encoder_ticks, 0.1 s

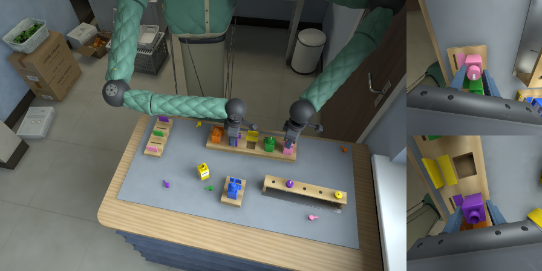R joints 60 13 -87 98 -120 89 7, 623 171 75, 0 0 -100, 98 -21 0, 54. L joints 91 64 -119 110 79 -63 -71, 673 413 115, 0 0 -100, 87 -49 0, 37. Torso joints 886. Base. Camera 1351 107 1159, -56 -6 -82, -3 100 -5
2729,2196,1054,3167,680,3065,2123,54,3078,2774,696,3295,2951,1331,1243,37,886,0,0,2048

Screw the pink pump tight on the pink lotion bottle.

2739,2198,1062,3182,691,3079,2129,54,3063,2777,713,3294,2946,1325,1554,37,889,0,0,2048
